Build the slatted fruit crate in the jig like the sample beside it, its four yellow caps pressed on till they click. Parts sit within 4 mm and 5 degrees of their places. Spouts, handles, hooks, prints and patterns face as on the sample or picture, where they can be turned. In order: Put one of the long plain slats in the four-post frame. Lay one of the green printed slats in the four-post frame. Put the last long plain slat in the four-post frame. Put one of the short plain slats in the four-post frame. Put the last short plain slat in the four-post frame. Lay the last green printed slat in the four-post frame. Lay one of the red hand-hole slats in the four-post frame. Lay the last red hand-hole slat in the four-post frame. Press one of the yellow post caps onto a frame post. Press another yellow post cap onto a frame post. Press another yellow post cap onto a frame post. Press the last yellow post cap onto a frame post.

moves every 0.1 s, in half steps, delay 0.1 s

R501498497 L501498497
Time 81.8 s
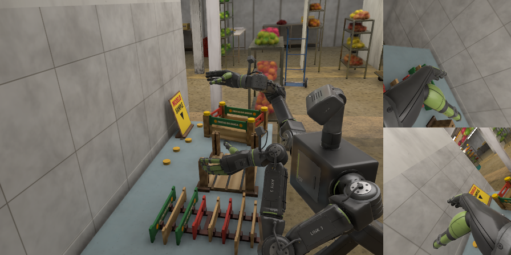C522 R515580578401507492492489599096t515488623i521606624m504606625r487607622l472604602e598614614 L511628486442509581577474558096t515512623i521394624m504394625r487393622l472396602e549670409

R501494497 L501494497
R501482497e500486500 L501484497e500484500
R501468497e499472503 L501470497e500470500
R501456497e500460500 L501456497e499458503
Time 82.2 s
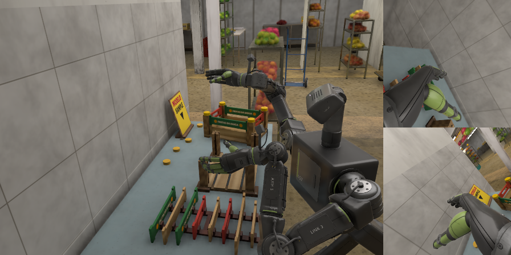C522 R515577578401507492492490599096t515488623i521606624m504606625r487607622l472604602e599613614 L511625486442509581577474558096t515512623i521394624m504394625r487393622l472396602e549669409

R501448497e501456497 L501448497e496452506
R503452497e502458499 L501452497e497456505
R503456497e500460500 L501456497e499458503
R501460497e499464503 L502462499e500462500
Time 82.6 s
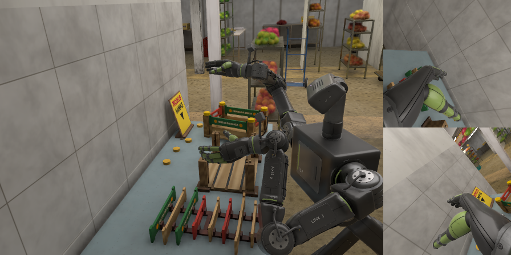C522 R515567578401507493492490599096t515488623i521606624m504606625r487607622l472604602e599603613 L511615486442509581577474558096t515512623i521394624m504394625r487393622l472396602e548659410

R501458497e500462500 L502460499e500460500
R501460497e501462502 L501460497e500462500
R503458497e501462502 L501458497e500462500
R503458497e499462503 L503458497e500460500
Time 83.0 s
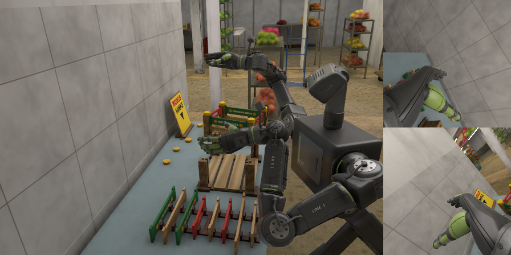C522 R515558578401507492492490599096t515488623i521606624m504606625r487607622l472604602e599594613 L511606486442509581577474558096t515512623i521394624m504394625r487393622l472396602e548650410

R503458497e499462503 L503458497e500458500
R501462497e499464503 L501464497e501464497
R501474497e497474505 L501476497e503474497
hold
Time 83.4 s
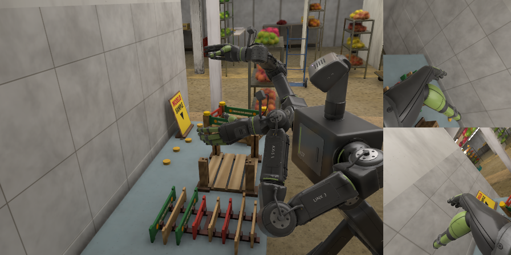C522 R515550578401507492492489599096t515488623i521606624m504606625r487607622l472604602e599585613 L511598486442509581577474558096t515512623i521394624m504394625r487393622l472396602e549641410

hold
L504498499
R506494498
hold
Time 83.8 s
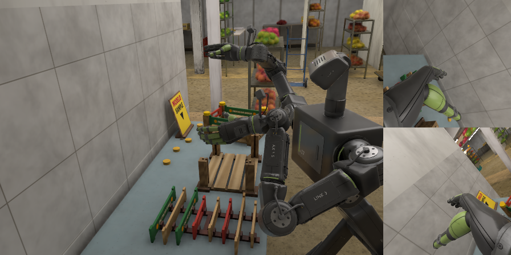C522 R515550578401507492492490599096t515488623i521606624m504606625r487607622l472604602e598584614 L511598486442509581577474558096t515512623i521394624m504394625r487393622l472396602e549640409

B500499500
B499495499
B496486498
B493477496
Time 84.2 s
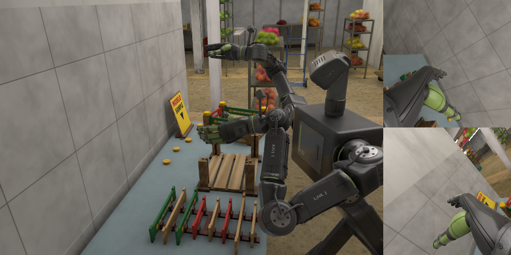C522 R515549579400507493492489599096t515488623i521606624m504606625r487607622l472604602e599584615 L511598486442509581577474558096t515512623i521394624m504394625r487393622l472396602e549640410

B491468495
B490461493
B488455492
B486450491
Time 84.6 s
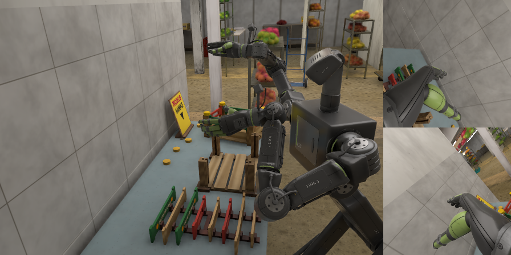C522 R519549597400507495494490599096t515488623i521606624m504606625r487607622l472604602e602585629 L513598505444509582579474556096t515512623i521394624m504394625r487393622l472396602e549640425

B485446491
B485445491
B485444491
B485445491
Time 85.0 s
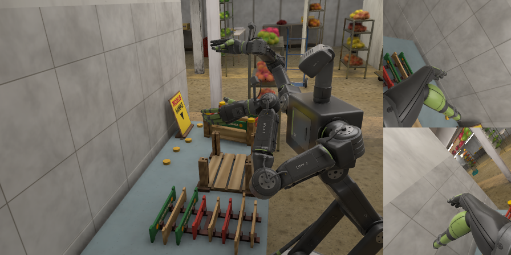C522 R525550625400507497497490599096t515488623i521606624m504606625r487607622l472604602e609584653 L516598533446509584580474554096t515512623i521394624m504394625r487393622l472396602e550640451

B485448491
B486452492
B488457493
B491464494
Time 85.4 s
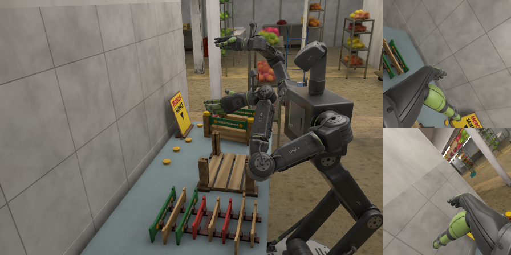C522 R531550651400507500499490599096t515488623i521606624m504606625r487607622l472604602e616584677 L521598559448509585581474552096t515512623i521394624m504394625r487393622l472396602e552640477

B493472495
B495480496
B497489498
hold
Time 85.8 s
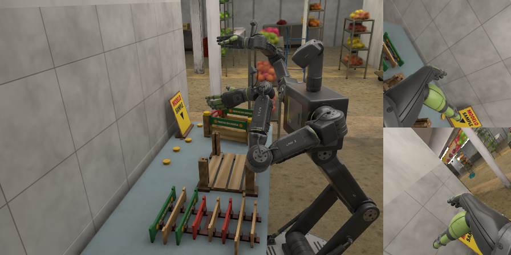C522 R535550664400507501501490599096t515488623i521606624m504606625r487607622l472604602e621583691 L523598572449509586582474551096t515512623i521394624m504394625r487393622l472396602e553640491

hold
hold
hold
hold
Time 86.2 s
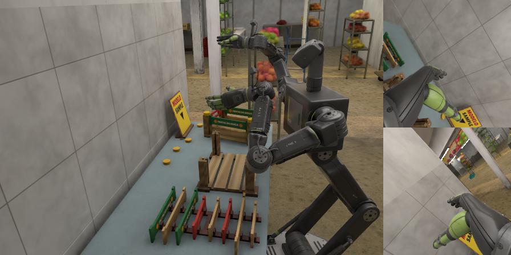C522 R534549662400507501501489599096t515488623i521606624m504606625r487607622l472604602e621583692 L522598571449509586582474551096t515512623i521394624m504394625r487393622l472396602e554640492

hold
hold
hold
hold
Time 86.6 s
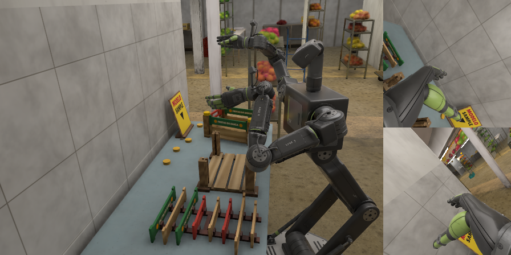C522 R535550664400507501501490599096t515488623i521606624m504606625r487607622l472604602e621584692 L523598572449509586582474551096t515512623i521394624m504394625r487393622l472396602e553640493

hold
E507502
E529508
E558516
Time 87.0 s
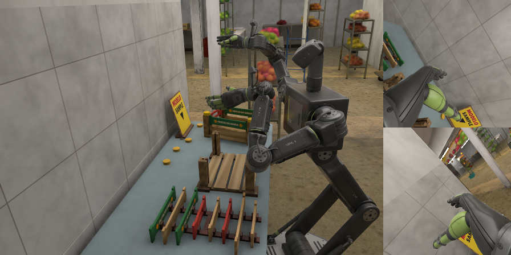C522 R535550664400507501501489599096t515488623i521606624m504606625r487607622l472604602e621584692 L523598572449509586582474551096t515512623i521394624m504394625r487393622l472396602e553640493

E580522
E582523
E562517
hold
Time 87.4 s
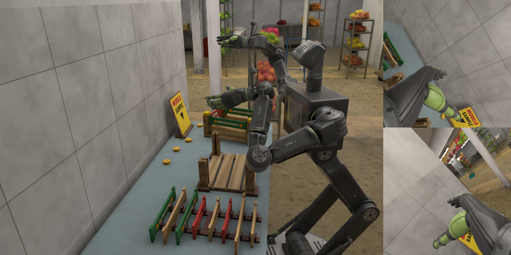C522 R535550664400507501501490599096t515488623i521606624m504606625r487607622l472604602e621584692 L523598572449509586582474551096t515512623i521394624m504394625r487393622l472396602e553640493

hold
hold
hold
hold
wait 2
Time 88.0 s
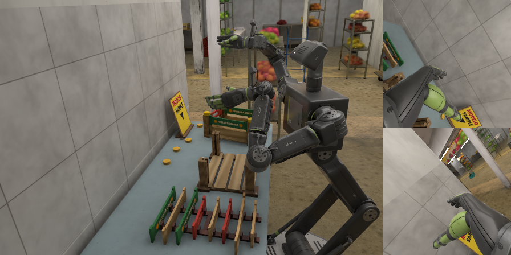C522 R535550664400507501501490599096t515488623i521606624m504606625r487607622l472604602e621584692 L523598572449509586582474551096t515512623i521394624m504394625r487393622l472396602e553640493

hold
Li501500500r500511501l500502501
Li502500500m501500500r500542494l502524507
Li502500500m502500500r502564467l506554496
Lr503552448l507562468
Ll504538454
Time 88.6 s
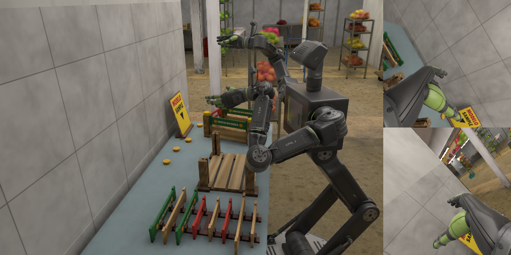C522 R535550664400507501501490599096t515488623i521606624m504606625r487607622l472604602e621584692 L523598572449509586582474551096t515512623i523394624m505394625r488449604l476436606e553640493

Ll502512463
Ll500499483
Lt500499500i501501500m500501500r500499495
R494506500504498496500 L498502490496502500500t500488501i501515501m500512500
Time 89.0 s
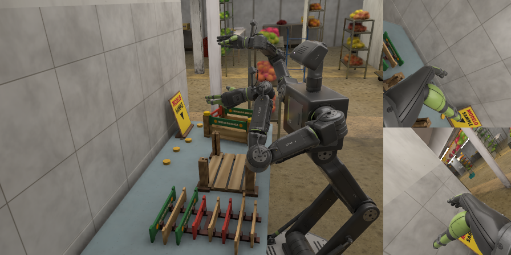C522 R535550664400507501501490599096t515488623i521606624m504606625r487607622l472604602e621584692 L523598572449509586582474551096t515512623i523394624m506394625r490461570l479461561e553640493

R478518504510496492500 L488508478486506500500
R462532505518494486500 L479514464478510500500t500486501i500513500m500512500
R448544507524494480500 L471518454470512500500t500488500i500512500m500512500
R442550509526492478500 L469520448466514498500t500487500i500512500m500512500
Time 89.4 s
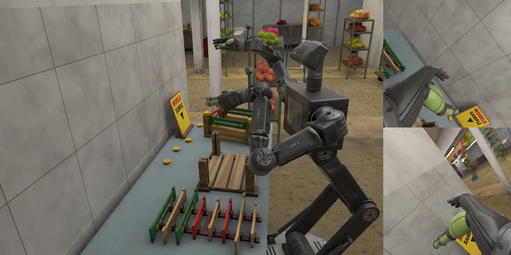C522 R528556665401515499496480598096t515488623i521606624m504606625r487607622l472604602e619587693 L519601567454520587585480549075t515498624i524411625m506407625r490460567l478461560e555640486

R440550509528492476500 L469520446466514498500t500487500i500513500m500512500
R444550509528492476500 L469520446466514500500t500488500i500512500m500512500
R448550507526490478500 L469520446466514500500t500490500i500512500m500512500e525480446
R452550505526490478500 L469520446466514500500t500491500i500505500m500512500
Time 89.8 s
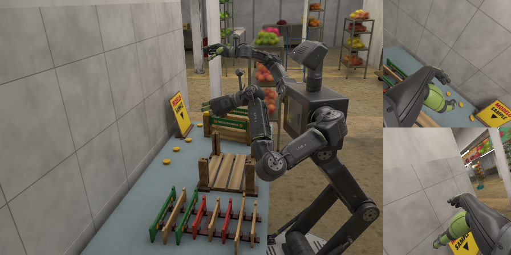C522 R513570668406535498483459590096t515488623i521606624m504606625r487607622l472604602e615591695 L511608554465546582590493542040t515481624i524429625m506425625r490460567l478461560e562637471

R458552503526492476500 L469520446466514500500t500492500i500504500m500505500
R466554504526492476500 L469522446466514500500t500497500m500504500
R476556504526490474500 L467520446464514500500i500501500m500501500
R484558506522490472500 L469520446464514498500t500493498i499505499m500506498r500500498l501500498
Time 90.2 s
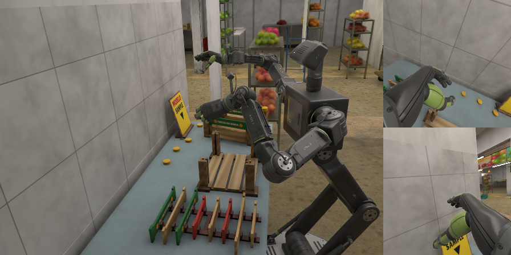C522 R505581669413550500470448580096t515488623i521606624m504606625r487607622l472604602e613591695 L504613543473564572594501534029t515475624i524432625m506431625r490460567l478461560e565634465

R492560510520492472500 L469520448466516498500t500499500i500501500m500501500r500500499l501500499
R496562516520492472500 L469520448466516500500t501491498i499505499m500504499r500500498l500500498
R498564520520492470500 L469522448466514500500t500502501i500498501m501498501r500500501l500500501
R502564520520492470500 L469522448464514499500i500498500
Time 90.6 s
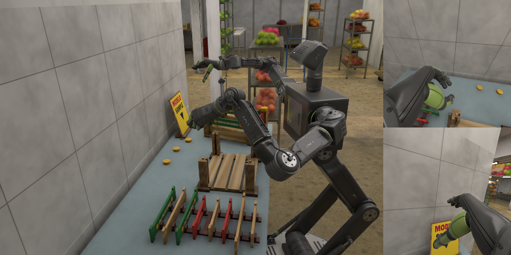C522 R503596673427568505453444568096t515488623i521606624m504606625r487607622l472604602e612594696 L497619531482582555597507521020t516470623i523436625m506435625r490460565l479461559e567629461

R504564520518492470500 L469522450464514499500
R510564520516490468500 L469522450466514500500m500499500
R518564520516490468500 L469522450466514500500
R528562516514490468500e510532508 L469522450466514500500
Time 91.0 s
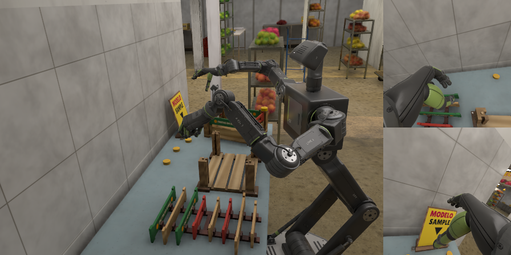C522 R505612678444582510435449557096t515488623i521606624m504606625r487607622l472604602e613600697 L489625519489594533599509508026t515473624i524433625m507433625r490460566l479461560e566626461

R538560511512488468500e518518504 L469522450466514500500
R550558501512484468500e540480499 L469524450464514499500
R566556493510484468500e554448489 L471522450464514499500
R580554483508484468500 L471526450466514500500
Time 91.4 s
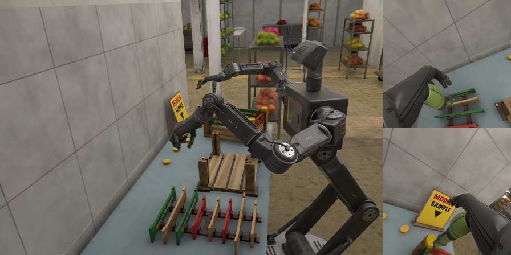C522 R514626680464592514419462545096t515488623i521606624m504606625r487607622l472604602e618602698 L482631507492599508600508494026t515473625i524433625m507433625r490460566l479461560e565622462

R586548473506480470500 L469532450466514500500
R586542467504476474500 L471552454468514500500
R585536463502472478500 L473576458472512500500
R575526463500470482500 L477594464476510500500e502528498
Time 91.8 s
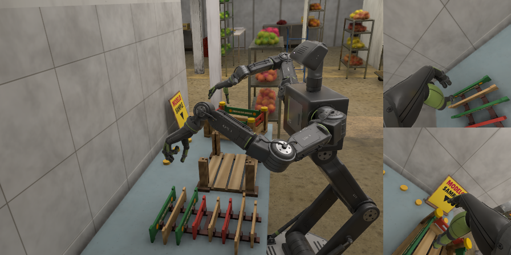C522 R533637674482597514407478528096t515488623i521606624m504606625r487607622l472604602e633590693 L475641496493598484598504482026t515473625i524433625m507433625r490460566l479461560e564622464

R560518467500466486500 L480600470480508500500
R544510475500466492500 L484600476484506502500
R528500484500470498500 L488598484490504502500
R516496490500474500500 L494586490494502500500
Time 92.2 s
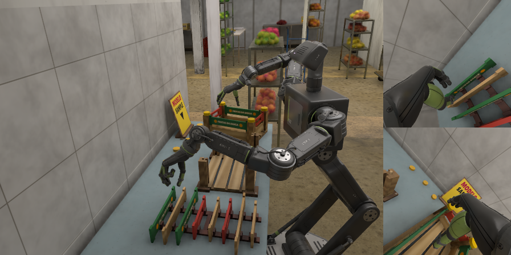C522 R545641667486598511401486501096t515488623i521606624m504606625r487607622l472604602e647586687 L471666489492595470597500475026t515473625i524433625m507433625r490460566l479461560e565632464

R510494494500478502500 L498572496
R508494496500486502500 L500554498
R506496498500492500500 L502534500
R504498498500496500500 L504518500
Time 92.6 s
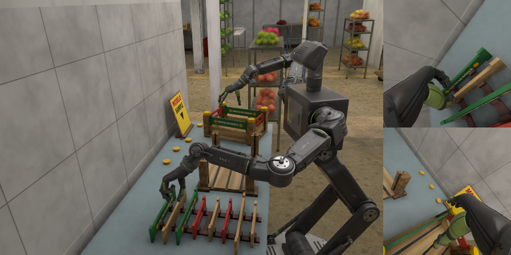C522 R547641666484598509402485490096t515488623i521606624m504606625r487607622l472604602e650587687 L470678488492595468597499475026t515473625i524433625m507433625r490460566l479461560e566637465

R502498498
L502500498
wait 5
R504496498 L504496498
hold
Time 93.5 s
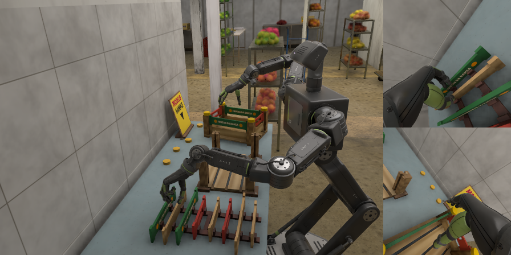C522 R547641666484598509402485489096t515488623i521606624m504606625r487607622l472604602e650587687 L470680488492595469597500475026t515473625i524433625m507433625r490460566l479461560e566638465

R504496498
hold
hold
Le502490496
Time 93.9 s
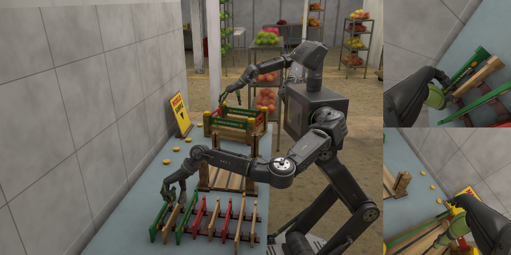C522 R547640666484598509402485489096t515488623i521606624m504606625r487607622l472604602e651587686 L471680488492595469597500475026t515473625i524433625m507433625r490460566l479461560e566638464

Le500476492
Le500468490
Le498466492
Le498468494
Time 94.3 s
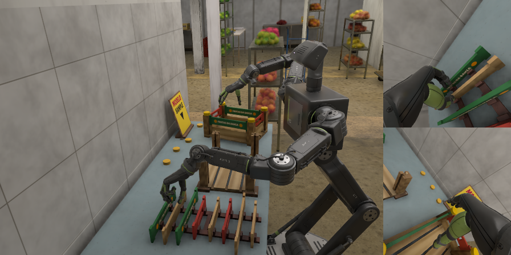C522 R547640666484598509402485489096t515488623i521606624m504606625r487607622l472604602e651587687 L470680488492595469597500475026t515473625i524433625m507433625r490460566l479461560e566632463

Le496466496
Le498464496
hold
Le498486500
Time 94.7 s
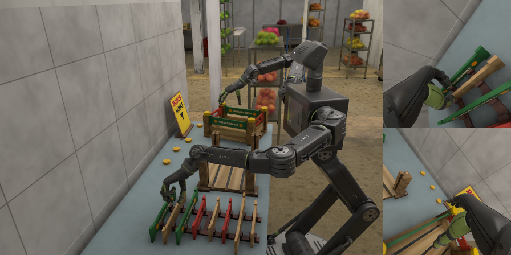C522 R547640666484598509402485489096t515488623i521606624m504606625r487607622l472604602e651587687 L470680488492595468597500475026t515473625i524433625m507433625r490460566l479461560e566626462

hold
hold
hold
hold
L504510502
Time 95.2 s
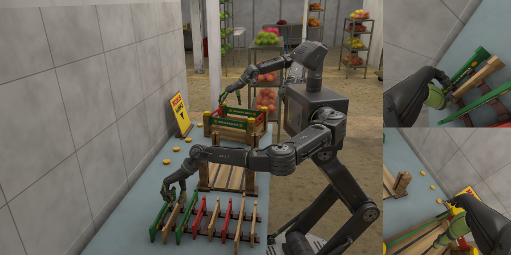C522 R547640666484598509402485489096t515488623i521606624m504606625r487607622l472604602e651587686 L470680488492595469597500475026t515473625i524433625m507433625r490460566l479461560e565624462

L504518504498502500500
L502516502
L502508500
L502504498
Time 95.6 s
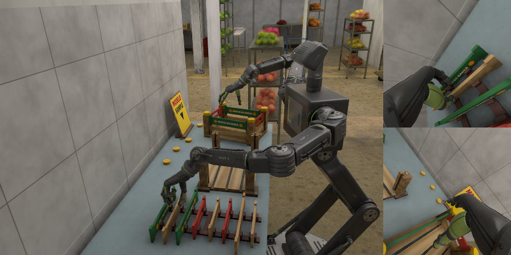C522 R547640666484598509402485489096t515488623i521606624m504606625r487607622l472604602e651587686 L471683489492594468597499474026t515473625i524433625m507433625r490460566l479461560e565626462

hold
hold
hold
L502524498t500494500i500504500m500505500
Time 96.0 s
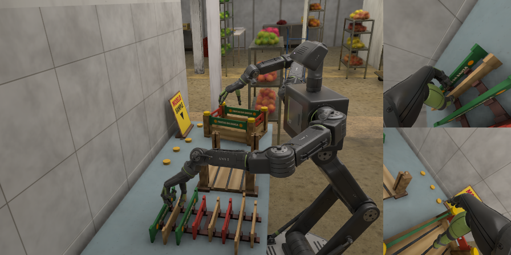C522 R547640666484598509402485489096t515488623i521606624m504606625r487607622l472604602e651587686 L471684489492594468597499474026t515473625i524433625m507433625r490460566l479461560e565626462

L502546498
L502544498i500504500m500505500
L500526498500502502500t500495500i500504500m500505500
L502512500t500495500i500504500m500505500
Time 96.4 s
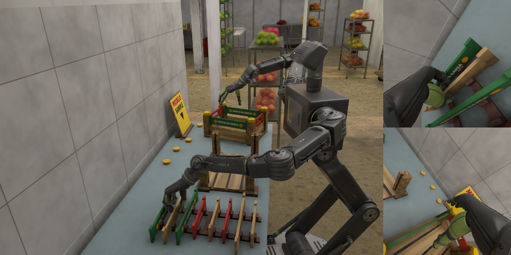C522 R547640666485598509402485489096t515488623i521606624m504606625r487607622l472604602e651587687 L471692488492594468596499474016t515468625i524437625m507438625r490460566l479461560e565630463

Li500504500m500505500
Lt500495500i500504500m500505500
Lt500495500i500504500m500505500
R502496498500498500500 Lt500500499i500504500m500500499
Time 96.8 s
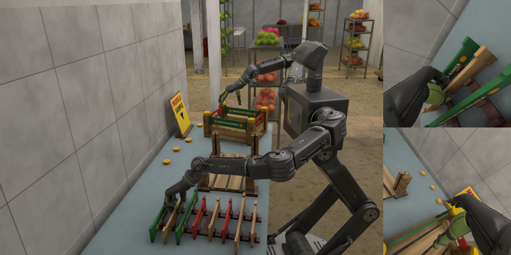C522 R547640666484598509402485489096t515488623i521606624m504606625r487607622l472604602e651587686 L471693489491594468596500473007t515464625i524442625m507443626r490460566l479461560e565631463

R506494496498492504500 Lt500497499i500501500m500502499
R510490492498484506500 Lt500490497i499502499m499505498r500500499l500500499
R514486488498476508500 Lt501484495i499504498m499508497r500500497l500500497
R516484486498470510500 L502492498t502481493i499507497m499509496l501500497
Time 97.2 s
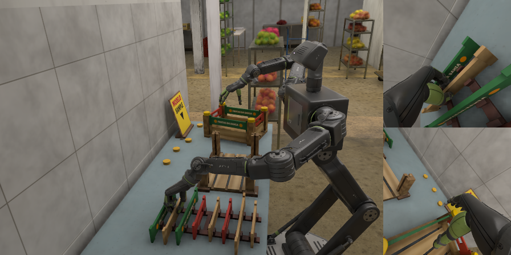C522 R548639665481598506403483481096t515488623i521606624m504606625r487607622l472604602e653589686 L471693489491594468596500473005t515463625i524443625m506443626r490460566l479461559e565631463

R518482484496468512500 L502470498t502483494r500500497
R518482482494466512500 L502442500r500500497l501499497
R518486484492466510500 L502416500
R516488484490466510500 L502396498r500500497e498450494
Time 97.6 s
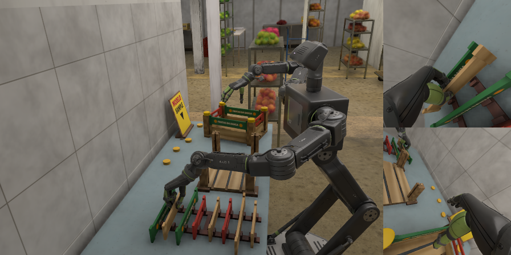C522 R551636661472596496413473458096t515488623i521606624m504606625r487607622l472604602e658601687 L471685489491594468596500473004t515462625i524443625m506443626r490460562l479460556e565629462

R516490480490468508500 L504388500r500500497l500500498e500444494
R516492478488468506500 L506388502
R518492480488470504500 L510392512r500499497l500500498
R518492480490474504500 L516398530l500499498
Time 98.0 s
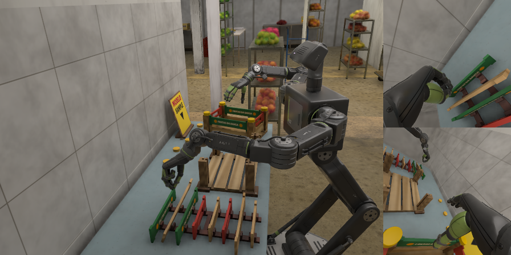C522 R554634656470593480428464441096t515488623i521606624m504606625r487607622l472604602e658612690 L471660489491594468596500473000t516454622i524446624m506448624r491460559l479460553e566618461

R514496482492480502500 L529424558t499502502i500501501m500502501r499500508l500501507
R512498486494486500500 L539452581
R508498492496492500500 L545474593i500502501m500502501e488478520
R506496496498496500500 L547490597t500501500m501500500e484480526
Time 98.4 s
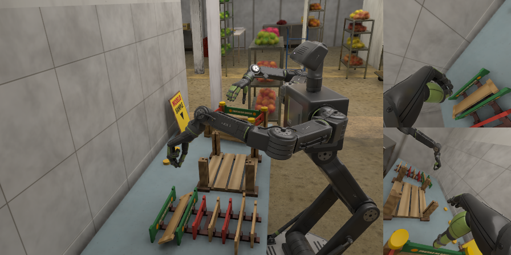C522 R557634653472592471437460434096t515488623i521606624m504606625r487607622l472604602e656617691 L477646503491594468596500473000t515457624i524446625m506449625r490460565l479461559e564610464

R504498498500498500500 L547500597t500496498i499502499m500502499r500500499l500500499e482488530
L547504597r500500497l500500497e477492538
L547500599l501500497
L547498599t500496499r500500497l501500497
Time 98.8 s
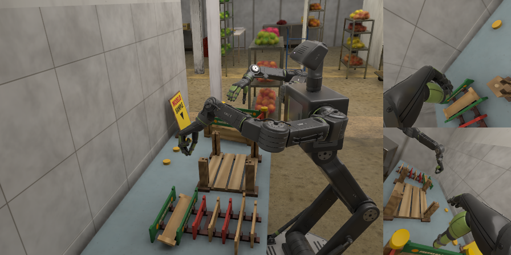C522 R557634653472591470438459433096t515488623i521606624m504606625r487607622l472604602e656617691 L487646526491594468596501473000t516457624i523447625m506449625r490460564l478461558e560607470

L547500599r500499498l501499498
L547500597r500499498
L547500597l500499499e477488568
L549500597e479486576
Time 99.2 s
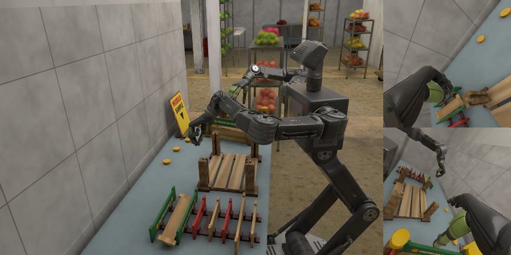C522 R557634653472591470438459433096t515488623i521606624m504606625r487607622l472604602e656617691 L497646548491594468596501473000t516456624i523446625m506449625r490459562l479460556e554606483

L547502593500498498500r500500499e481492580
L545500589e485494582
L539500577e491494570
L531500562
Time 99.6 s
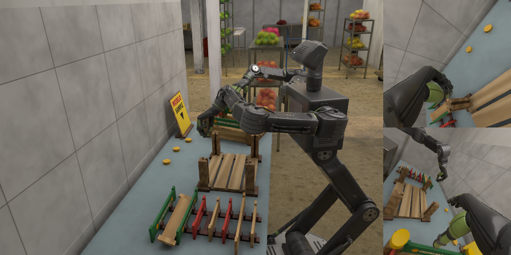C522 R558634653472591470438459433096t515488623i521606624m504606625r487607622l472604602e656617691 L507646569492594468597500474000t516456624i523446625m506449625r490459561l479460555e550604500

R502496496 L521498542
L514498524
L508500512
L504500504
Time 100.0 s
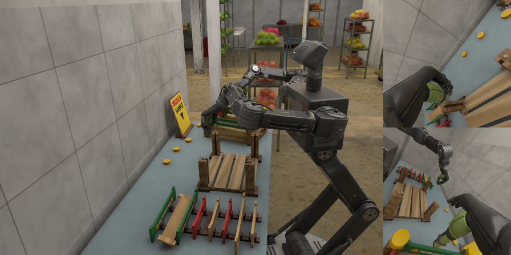C522 R558633653472591470438459433096t515488623i521606624m504606625r487607622l472604602e656617691 L511647578492594468597500474000t516456624i523446625m506449625r490459561l479460555e550603509

hold
hold
L508502474t500498499i500501500m500500499
L513508446t500506500i500495500m500494500r500500502l500500502
L517514418t499514500i501489500m500487500
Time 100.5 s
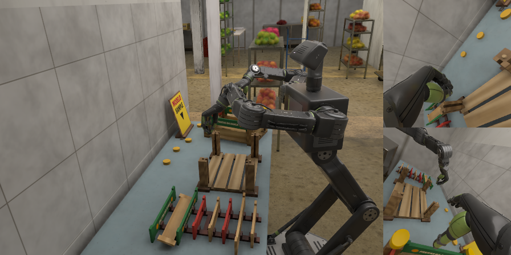C522 R558634653472591470438459433096t515488623i521606624m504606625r487607622l472604602e656617691 L512647577492594468597500474000t516456624i523446625m506449625r490459561l479460555e550604508

L521518400t499517500i501487500m500485500l500500503e513508408
L521520394i500491500r500500502e521508402
L523518396t500506500r500500502e529510400
L523520398r500500502l500501501
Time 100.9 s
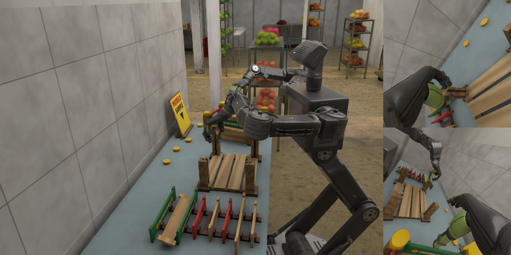C522 R558633652472591470438459433096t515488623i521606624m504606625r487607622l472604602e656617691 L516651557491595469597500474023t515472624i524434625m506434625r490459563l478460558e553606488

L523518396t500501501r500500502
L523518396
L523520396l501500501
L521520394l501500501e573512409
